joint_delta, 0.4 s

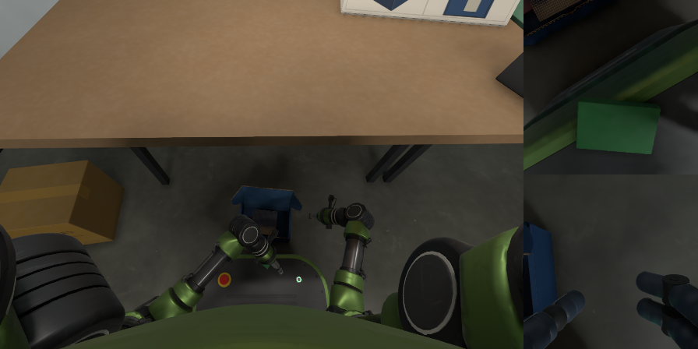R joints 23 -16 101 43 -85 63, 395 -263 210, 27 -3 -96, -10 -99 0, 40, tips 0 -29 145, 12 28 146, -12 28 146. L joints -42 -20 115 40 -91 97, 224 -7 268, 0 0 -100, -61 -79 0, 126, tips 0 80 143, 12 -80 144, -12 -79 144. Torso joints 123. Base. Head 0 60. Camera 97 0 1112, 50 0 -87, 0 -100 0

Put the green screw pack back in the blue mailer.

R500500500500500500499t500500500i500500500m500500500 L500500500500500500481t500482503i500520503m500520502 B500500500
